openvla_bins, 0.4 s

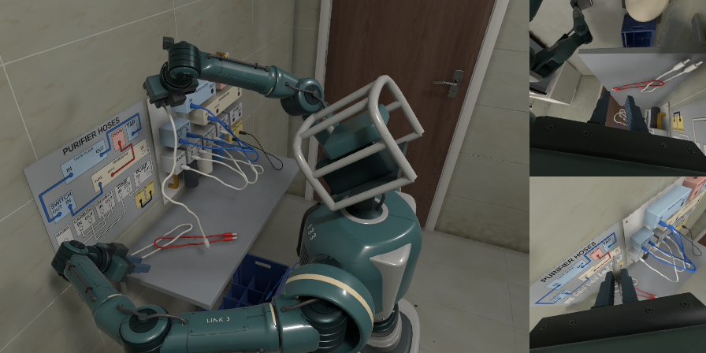R -254 -186 980, -44 22 87, 80 -34 49, 13. L -327 233 1044, 49 26 83, -74 -39 55, 28. Base. Camera 1763, 1 -83 -56

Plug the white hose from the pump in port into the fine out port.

128 128 128 128 128 128 0 128 128 128 128 128 128 64 128 128 128
